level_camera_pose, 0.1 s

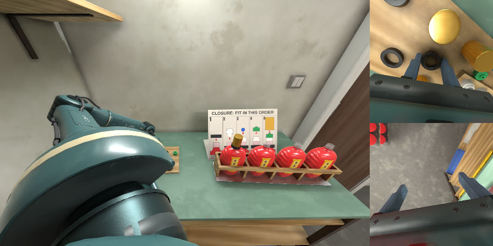R 455 246 -142, 0 100 0, -56 0 83, 110. L -189 566 508, 0 100 0, -92 0 -38, 41. Base. Head 56 32. Camera 590, 0 54 84, 100 0 0
R614562214500600500444500583110 L453642377500600500408500462041 B500500500 E500500

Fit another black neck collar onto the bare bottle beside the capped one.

L453638377500600500408500462037
